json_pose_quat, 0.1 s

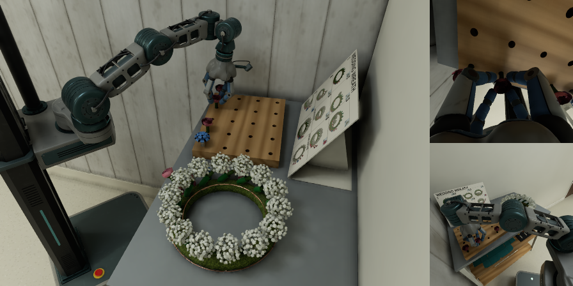R 543 -158 83, -16 7 -98, -94 -33 13, 36, tips 0 -26 157, 27 0 158, 0 29 157, -27 0 158. Base. Camera -19 -1117 796, 38 66 -65, 86 -51 -2
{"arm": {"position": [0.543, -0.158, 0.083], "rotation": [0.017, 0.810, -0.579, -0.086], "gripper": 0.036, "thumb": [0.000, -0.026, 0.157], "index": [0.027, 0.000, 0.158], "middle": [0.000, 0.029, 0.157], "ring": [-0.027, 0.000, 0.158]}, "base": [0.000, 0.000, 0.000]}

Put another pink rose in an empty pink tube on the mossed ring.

{"arm": {"position": [0.544, -0.158, 0.083], "gripper": 0.018, "thumb": [0.000, -0.013, 0.150], "index": [0.006, 0.000, 0.147], "middle": [0.000, 0.009, 0.147], "ring": [-0.006, 0.000, 0.147]}}
